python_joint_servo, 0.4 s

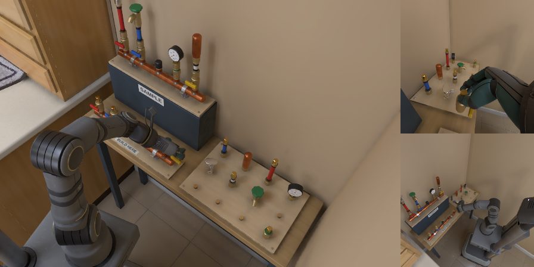R joints -25 4 -22 129 116 -56 -7, 434 -126 171, 57 -25 -79, -40 -92 0, 9, tips 12 27 104, 19 47 105, 3 49 105. Torso joints 568. Base. Camera -172 -410 1105, 58 21 -78, 38 -92 4
arm.servo_j([-0.439, 0.070, -0.377, 2.251, 2.022, -0.979, -0.125])
arm.gripper.move(0.009)
arm.move_thumb(0.012, 0.027, 0.104)
arm.move_index(0.019, 0.047, 0.105)
arm.move_middle(0.003, 0.049, 0.105)
torso.move(0.568)
base.move(0.000, 0.000, 0.000)

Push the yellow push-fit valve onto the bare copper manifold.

arm.servo_j([-0.514, 0.080, -0.283, 2.223, 2.025, -0.941, -0.208])
arm.gripper.move(0.000)
arm.move_thumb(0.016, 0.040, 0.100)
arm.move_index(0.017, 0.039, 0.102)
arm.move_middle(0.003, 0.046, 0.103)
